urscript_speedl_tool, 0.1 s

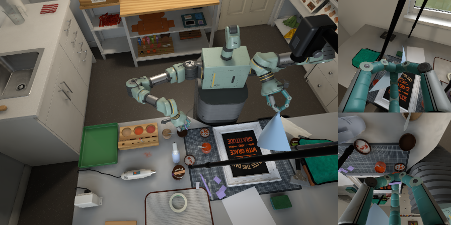R 24 1081 581, 34 94 3, 38 -17 91, 1, tips 0 -8 146, 7 0 146, -9 7 147. L 455 800 496, 39 57 -73, -63 -41 -66, 0, tips 0 7 132, 7 0 132, -5 -5 132. Base. Camera 1280, -6 84 53, 100 7 0

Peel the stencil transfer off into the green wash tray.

speedl(in_tool([-0.005, 0.002, 0.000, 0.00, 0.00, 0.00]), a=5) # right
rq_move(255) # right
set_thumb([0.000, 0.000, 0.000]) # right
set_index([0.000, 0.000, 0.000]) # right
set_middle([0.000, 0.000, 0.000]) # right
speedl(in_tool([0.004, -0.004, 0.004, 0.00, 0.00, 0.00]), a=5) # left
rq_move(249) # left
set_thumb([0.000, 0.000, 0.000]) # left
set_index([0.000, 0.000, 0.000]) # left
set_middle([0.000, 0.000, 0.000]) # left
set_base([-0.005, -0.014, -0.02])
